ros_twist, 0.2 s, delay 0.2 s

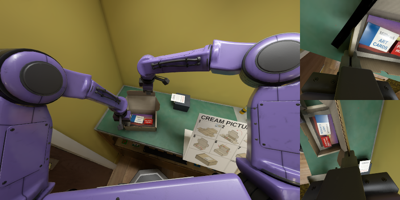R 544 -36 1090, 23 -3 -97, 96 -13 24, 2. L 444 128 910, 0 0 -100, -14 -99 0, 9. Base. Head -5 50. Camera 126 -7 1518, 64 -6 -77, -9 -100 0

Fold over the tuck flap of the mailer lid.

right_twist: {linear: {x: 0.015, y: -0.001, z: -0.039}, angular: {x: -0.12, y: -0.70, z: -0.03}}
right_gripper: {position: 0.003}
left_twist: {linear: {x: 0.000, y: 0.000, z: 0.000}, angular: {x: 0.00, y: 0.00, z: 0.00}}
left_gripper: {position: 0.007}
cmd_vel: {linear: {x: 0.000, y: 0.000}, angular: {z: 0.00}}
head: {pan: 0.00, tilt: 0.00}
